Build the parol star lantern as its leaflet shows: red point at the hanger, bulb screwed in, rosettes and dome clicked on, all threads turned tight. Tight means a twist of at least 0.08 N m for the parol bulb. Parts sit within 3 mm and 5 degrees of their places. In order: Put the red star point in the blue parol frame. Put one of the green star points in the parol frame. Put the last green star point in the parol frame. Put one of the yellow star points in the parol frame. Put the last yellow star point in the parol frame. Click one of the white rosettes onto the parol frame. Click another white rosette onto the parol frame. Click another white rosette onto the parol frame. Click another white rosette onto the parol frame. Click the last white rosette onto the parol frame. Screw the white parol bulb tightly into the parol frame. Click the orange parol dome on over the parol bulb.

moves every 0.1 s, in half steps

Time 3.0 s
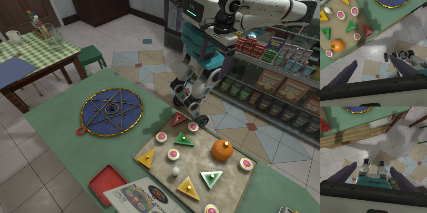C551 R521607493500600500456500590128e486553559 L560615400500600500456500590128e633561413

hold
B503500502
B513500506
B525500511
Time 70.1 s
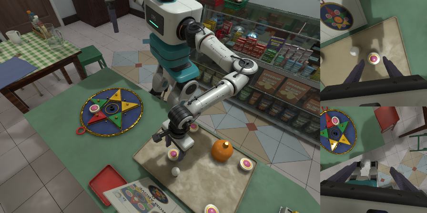C551 R438607488500600500467500594128e418561557 L518671325500600500440500580070e578595368

L498530501
L500532500
L500526500
L500516500
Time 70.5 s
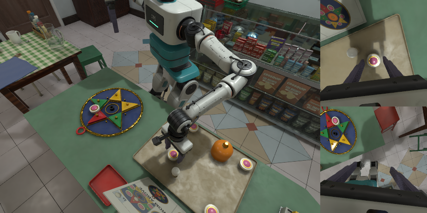C551 R438607488500600500467500594128e418561557 L518677325500600500441500580070e577596368

L500508500
hold
hold
L500500500500502500460
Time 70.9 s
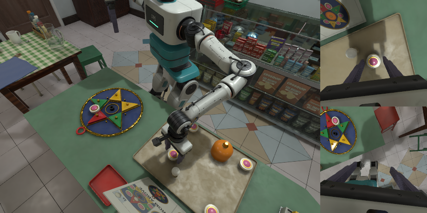C551 R438607488500600500467500594128e418561557 L518678325500600500441500580070e577596368

L500500500500502500460
L500500500500500500460
L500500500500500500460
L500496500500500500490
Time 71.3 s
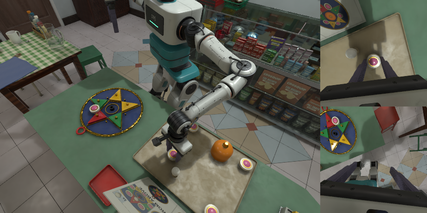C551 R438607488500600500467500594128e418561557 L518678325500600500441500581051e577596368

L500472500500500500490
L496444502498500501490
L482428517500502500500
L463430536502504499500
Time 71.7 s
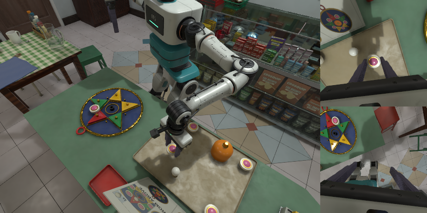C551 R438607488500600500467500594128e418561557 L515666327500600500442500581051e578595368

L442456557502506499500
L427482571500508500500
L421494577500508500500
Re500500500 L420498575502508499500e452504483
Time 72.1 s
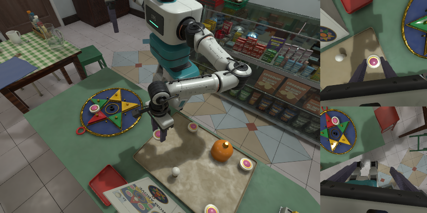C551 R438607488500600500467500594128e418561557 L499661343500600499447501584051e572597366

L420500575503508501500
L420500575501508502500
L424502578501508502500
L423500576501510502500
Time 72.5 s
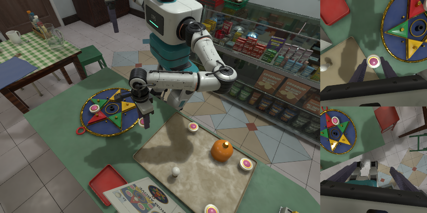C551 R438607488500600500467500594128e418561557 L482661360500600500452500588051e559598362

L422500574500510500500
L420500575500508500500
L421500577501508502500e412506502
L421500577501508502500e411500508
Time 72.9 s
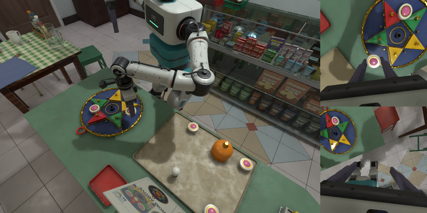C551 R438607488500600500467500594128e418561557 L464661377500600500458500591051e540600361

L422500574501508502500
L422500574501508502500
L421500577500508500500
L421500577500510500500
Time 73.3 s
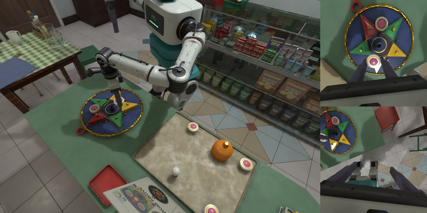C551 R438607488500600500467500594128e418561557 L446661394501600500464500593051e518601366

L422500574501510502500
L422500574501508502500e416494546
L424504573499508503500
L430508568499508503500
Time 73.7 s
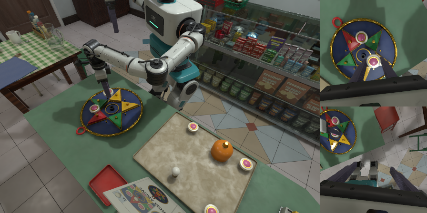C551 R438607488500600500467500594128e418562557 L429662410501600500470500596051e499601377

L449518548
L471526527501502502500
L490518510
hold
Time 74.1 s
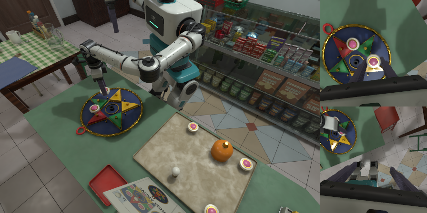C551 R438607488500600500467500594128e418561557 L424666415500600500472500596051e491603383

L500500500
hold
L500504500
L502518499
L502530499
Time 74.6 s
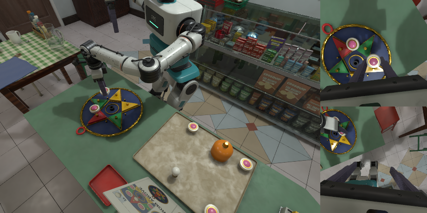C551 R438607488500600500467500594128e418562557 L424667415500600500472500596051e492604383

L500534500
L500530500
L501526502
L500524500
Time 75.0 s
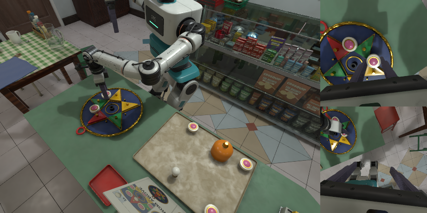C551 R438607488500600500467500594128e418562557 L424674416500600500472500596051e492608384

L500522500
L500520500
L500520500
L500526500
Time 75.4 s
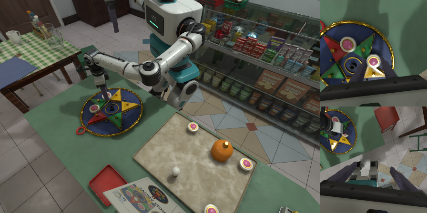C551 R438607488500600500467500594128e418561557 L424677416500600500472500596051e492609384

L500514500
L500498500e501490497
L500496500
hold
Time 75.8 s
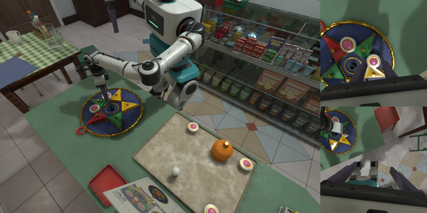C551 R438607488500600500467500594128e418561557 L424677415500600500472500596051e492608384

hold
L500496500502500499515
hold
hold
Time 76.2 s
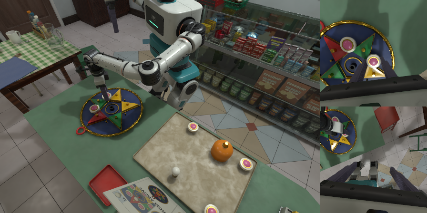C551 R438607488500600500467500594128e418561557 L424677415501600500472500596051e492608384

hold
hold
hold
hold
L501500502500500500500
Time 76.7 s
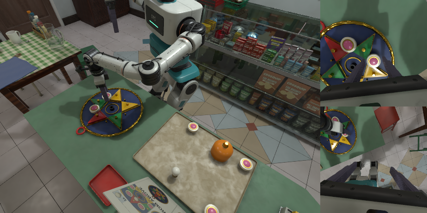C551 R438607488500600500467500594128e418561557 L424676415500600500472500596066e492608384

L501486502500500500504
L502458499
L520446487
L554454469
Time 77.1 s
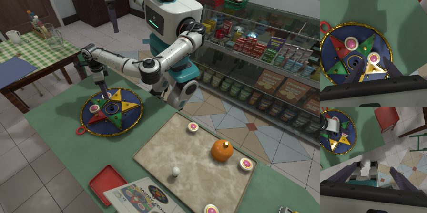C551 R438607488500600500467500594128e418561557 L426669414500600500472500596070e493605382

L579472453
L589488447
L594500447
L596504446e598496454
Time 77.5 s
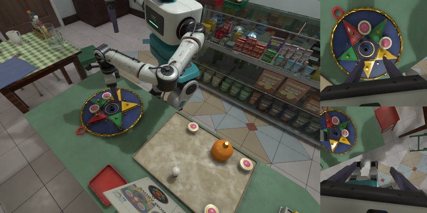C551 R438607488500600500467500594128e418561557 L444665403499600500472500596070e512604369

L597502447e602494461
L598502449e604494469
L596502450e606494477
L597502452e608488485
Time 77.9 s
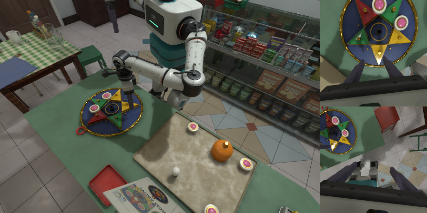C551 R438607488500600500467500594128e418561557 L466665392499600500472500596070e535602362

L598502454
L598502454
L599502455
L600500457
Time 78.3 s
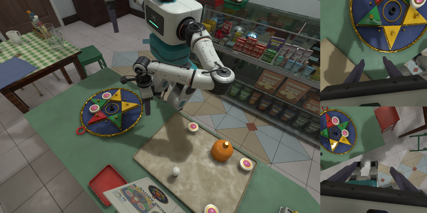C551 R438607488500600500467500594128e418561557 L488666382500600500472500596070e561599363

L601500459
L600502462
L601502463
L603500462
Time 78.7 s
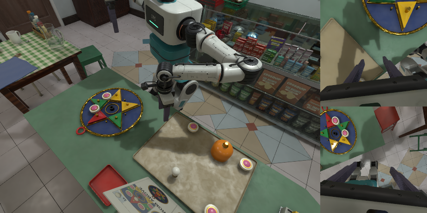C551 R438607488500600500467500594128e418561557 L510666373500600500472500596070e585593372

L602500465
L602502465e585476572
L601504468e574482573
L597506470
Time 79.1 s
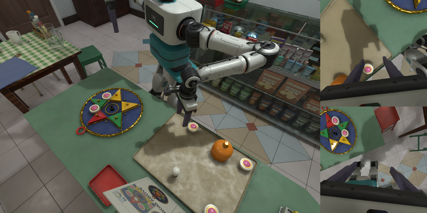C551 R438607488500600500467500594128e418561557 L533666365500600500472500596070e604588388

L580512475
L552522483
L527522490
hold
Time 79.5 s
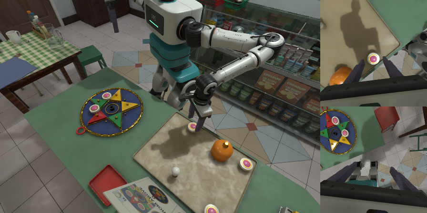C551 R438607488500600500467500594128e418561557 L545670361500600500472500596070e609585396

hold
hold
hold
L500518500
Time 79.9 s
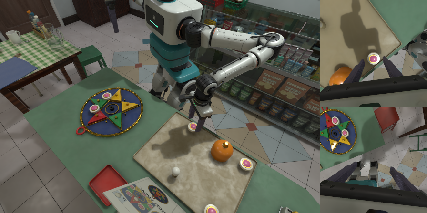C551 R438607488500600500467500594128e418561557 L545670361500600500472500596070e609585396

L500532500
L499532498
L500526500
L500516500
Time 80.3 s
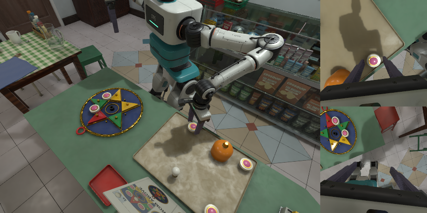C551 R438607488500600500467500594128e418561557 L545677361500600500472500596070e608585394

L500508500
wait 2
L500500500500500500460
L500500500500500500460
L500500500500500500460
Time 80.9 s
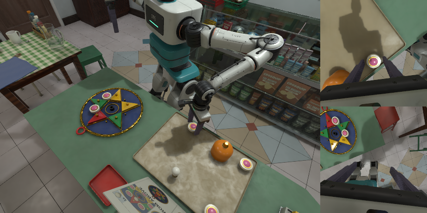C551 R438607488500600500467500594128e418561557 L545678361500600500472500596070e608585394

hold
hold
L500500500500500500460
L500494500500500500490
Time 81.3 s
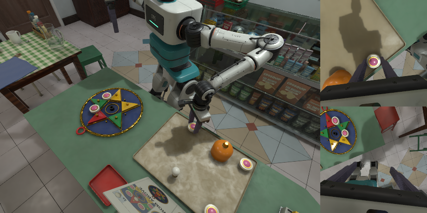C551 R438607488500600500467500594128e418561557 L545678361500600500472500596051e608585394

L500472500500500500490e507504510
L496446500500500500490e509502513
L474432503500502500500e498502496
L451432506e483512473
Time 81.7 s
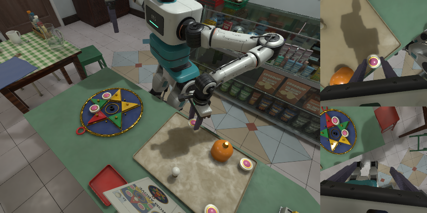C551 R438607488500600500467500594128e418561557 L543668362500600500472500596051e609586395

L424454507500504500500
L403480510500504500500
L394494510500504500500
L392498511501506502500
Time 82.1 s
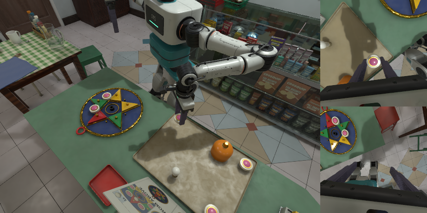C551 R438607488500600500467500594128e418561557 L524661363501600500475500597051e596590380

L392500511501506502500
L394502510500504500500
L394502510500504500500
L394500510499504503500
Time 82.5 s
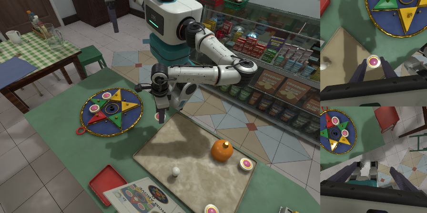C551 R438607488500600500467500594128e418561557 L500662366501600501479500598051e574596367

L395498512499506503500
L395498512498506501500e396514477
L394500510498504501500
L394500510498504501500
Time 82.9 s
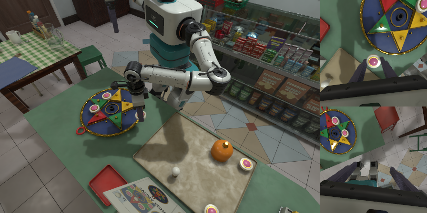C551 R438607488500600500467500594128e418561557 L476661368501600500482500598051e550600361

L394500510499504503500
L394500510499504503500
L396500509499506503500
L396502509499506503500
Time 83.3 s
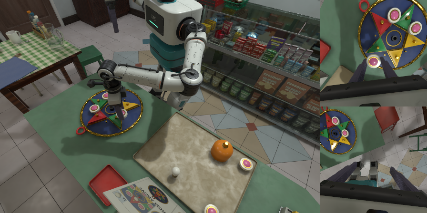C551 R438607488500600500467500594128e418561557 L453661371501600500486500599051e527602364

L398504510499504503500
L406510508498504501500
L432518505
L462524502
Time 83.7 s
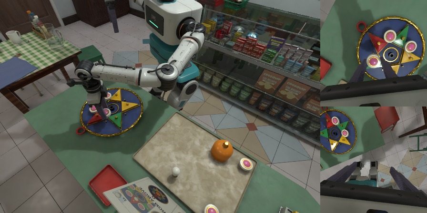C551 R438607488500600500467500594128e418561557 L433663373501600500489500599051e507603371

L486518499499502503500
hold
hold
hold
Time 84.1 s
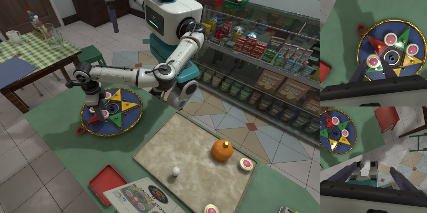C551 R438607488500600500467500594128e418561557 L431666373500600500489500599051e506604372

L500518500
L502534499e500506500
L501536497
L499528498
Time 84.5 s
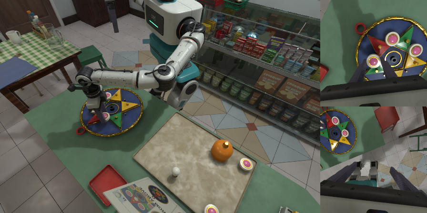C551 R438607488500600500467500594128e418561557 L431671372500600500489500599051e506605372

L500526500
L500524500
L500524500
L500522500
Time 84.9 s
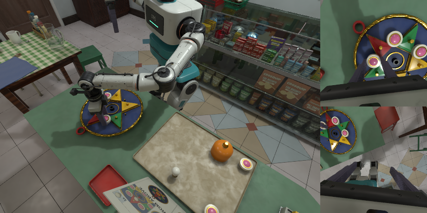C551 R438607488500600500467500594128e418561557 L431677373500600500489500599051e506608373

L500520500
L502524499
L502514499
L502500499
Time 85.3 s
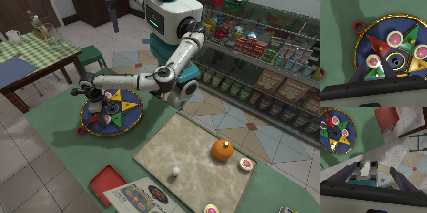C551 R438607488500600500467500594128e418561557 L431677373500600500489500599051e506608373

L502496499
hold
hold
hold
L500494500499500498515
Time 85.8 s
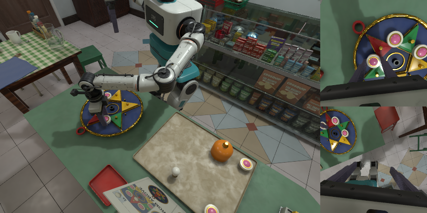C551 R438607488500600500467500594128e418561557 L431677372500600500489500599051e506608373

hold
hold
L500496500
hold
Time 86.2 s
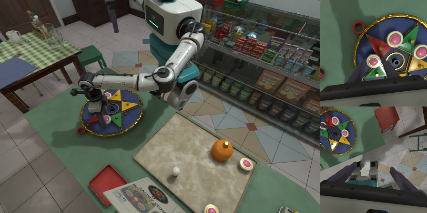C551 R438607488500600500467500594128e418561557 L431677372500600500489500599067e506608373

hold
L500498500500500500504
L500474500
L506448494
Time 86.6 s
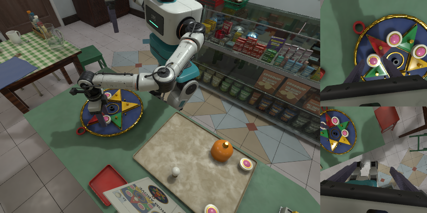C551 R438607488500600500467500594128e418561557 L431674372500600500489500599070e506607373

L530446475499490503500
L556458452499480507500
L570476437499476507500e586490462
L577490433499474507500e589492467
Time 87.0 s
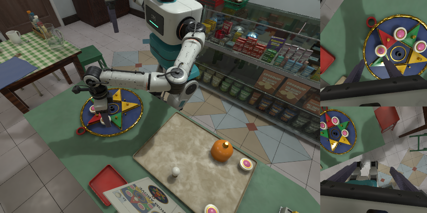C551 R438607488500600500467500594128e418561557 L442665363496600499477500597070e519603366

L579496432499472507500e595492473
L580496429498472508500
L580496429497472506500
L580496429497472506500
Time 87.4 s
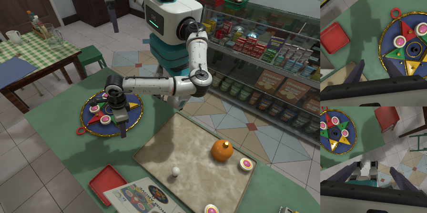C551 R438607488500600500467500594128e418561557 L459664347490599495457500590070e540602362

L579496427497472506500
L579494427497472506500
L582496428496472505500
L582496428494472506500
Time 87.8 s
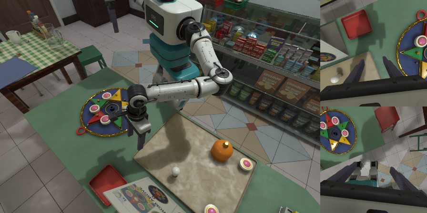C551 R438607488500600500467500594128e418561557 L477663331487599490438500579070e557600362

L579494427494474506500
L581494426494474506500
L582496428494472506500
L582496428493472504500
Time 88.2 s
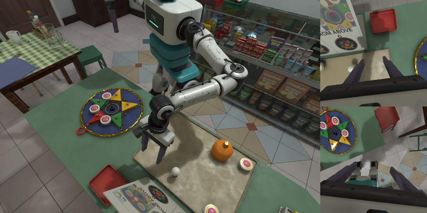C551 R438607488500600500467500594128e418561557 L496661315485597483423499564070e570597365

L582498428493472504500
L582500428491472505500
L582498428491472505500
L583498427492472502500
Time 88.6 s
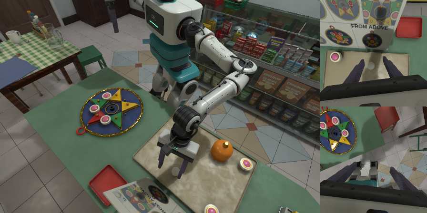C551 R438607488500600500467500594128e418561557 L514661299486596474411499546070e578595368

L582500426492472502500
L583504427492472502500
L583510427492472502500
L582516428489472501500
